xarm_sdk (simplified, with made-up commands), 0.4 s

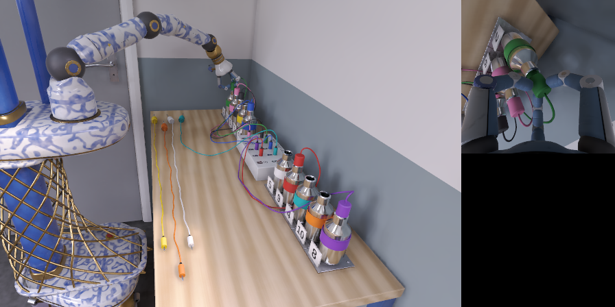R 725 360 161, 54 5 -84, 84 9 54, 23, tips 0 -18 125, 19 11 131, -17 9 132. Base. Camera 319 -1066 559, 25 85 -47, 97 -25 6
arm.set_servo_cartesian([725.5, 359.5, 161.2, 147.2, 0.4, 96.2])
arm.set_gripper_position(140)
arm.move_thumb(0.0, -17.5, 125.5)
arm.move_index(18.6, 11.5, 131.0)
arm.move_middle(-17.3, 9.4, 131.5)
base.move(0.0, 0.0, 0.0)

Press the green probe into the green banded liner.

arm.set_servo_cartesian([729.0, 359.7, 136.3, 147.1, 0.4, 96.1])
arm.set_gripper_position(53)
arm.move_thumb(0.0, -2.2, 120.3)
arm.move_index(-8.8, -5.7, 105.4)
arm.move_middle(10.8, -5.6, 104.5)
base.move(-0.1, -0.1, 0.0)
